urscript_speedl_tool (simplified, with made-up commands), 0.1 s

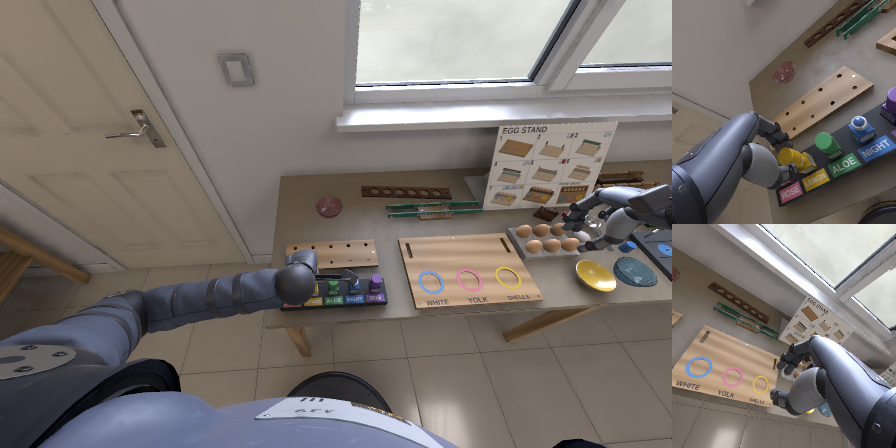R 436 362 251, 0 100 0, 16 0 99, 29, tips 15 25 124, 23 69 125, 6 69 125, -10 40 66, -22 39 59. L -66 609 283, 0 100 -1, 8 -1 -100, 19, tips 15 -27 125, 24 -61 125, 6 -61 125, -11 -43 56, -22 -41 51. Base. Head 9 53. Camera 1504, 0 79 61, 100 0 0

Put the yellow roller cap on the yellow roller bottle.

right: speedl(in_tool([0.000, 0.000, 0.000, 0.00, 0.00, 0.00]), a=5)
right: rq_move(178)
right: set_thumb([0.000, 0.000, 0.000])
right: set_index([0.000, 0.000, 0.000])
right: set_middle([0.000, 0.000, 0.000])
right: set_ring([0.000, 0.000, 0.000])
right: set_little([0.000, 0.000, 0.000])
left: speedl(in_tool([0.006, -0.002, 0.057, 0.00, 0.00, 0.00]), a=5)
left: rq_move(245)
left: set_thumb([0.000, 0.000, 0.000])
left: set_index([0.000, 0.000, 0.000])
left: set_middle([0.000, 0.000, 0.000])
left: set_ring([0.000, 0.000, 0.000])
left: set_little([0.000, 0.000, 0.000])
set_base([0.000, 0.000, 0.00])
set_head([0.00, 0.00])
